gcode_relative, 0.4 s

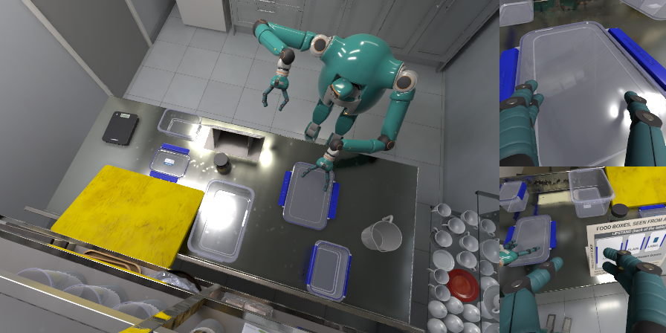R 468 -274 1162, 73 13 -68, 17 -99 0, 59, tips 0 -39 145, 12 38 147, -12 38 147. L 613 90 873, 80 -3 -60, -8 -99 -6, 126, tips 0 73 146, 12 -74 147, -12 -69 149. Base. Camera 1138 38 2246, -29 -21 -93, -52 86 -4

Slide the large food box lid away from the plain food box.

T1 G91 G1 X0.0 Y0.0 Z0.0 A0.0 B0.0 C0.0 S59.6
T2 G91 G1 X-54.0 Y48.1 Z-0.1 A0.0 B0.0 C0.0 S125.9
T2 M100 (thumb) 0.0 1.6 -0.3
T2 M100 (middle) 0.0 -3.8 -2.0
